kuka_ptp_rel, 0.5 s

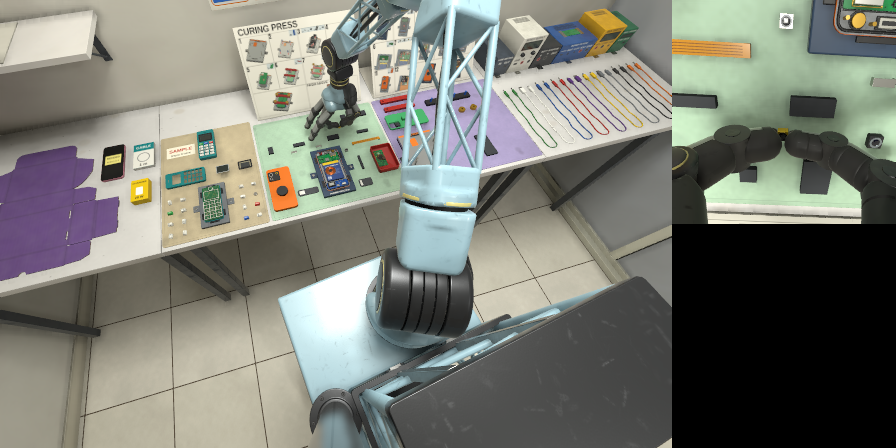R joints 31 49 26 98 -30 41 -73, 742 -152 40, 0 0 -100, 12 99 0, 2, tips 0 -14 158, 30 111 167, 0 11 160, -30 111 167. Torso joints 502. Base. Camera -1 178 831, 42 -18 -89, -39 -92 0

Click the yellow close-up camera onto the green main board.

PTP_REL {A1 -4.20, A2 -6.08, A3 -1.38, A4 13.21, A5 -0.74, A6 -7.66, A7 7.77}
GRIP(0.5)
